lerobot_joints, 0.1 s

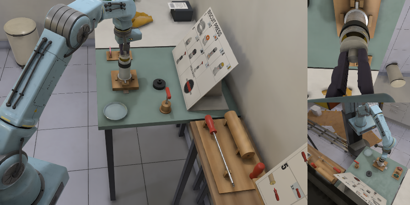R joints 16 47 8 67 -29 78 -70, 682 -132 976, 0 -1 -100, -65 76 0, 15. Torso joints 505. Base. Camera -205 -443 1690, 67 11 -74, 26 -96 8
{"j1.pos": 15.9, "j2.pos": 47.4, "j3.pos": 8.0, "j4.pos": 66.7, "j5.pos": -29.1, "j6.pos": 78.4, "j7.pos": -70.2, "grip.pos": 21, "t1.pos": 505.0, "forward.pos": 0.0, "left.pos": 0.0, "turn_left.pos": 0.0}

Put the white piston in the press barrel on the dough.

{"j1.pos": 15.9, "j2.pos": 47.6, "j3.pos": 8.1, "j4.pos": 67.0, "j5.pos": -29.0, "j6.pos": 77.8, "j7.pos": -69.9, "grip.pos": 19, "t1.pos": 505.0, "forward.pos": -0.2, "left.pos": -0.1, "turn_left.pos": 0.0}
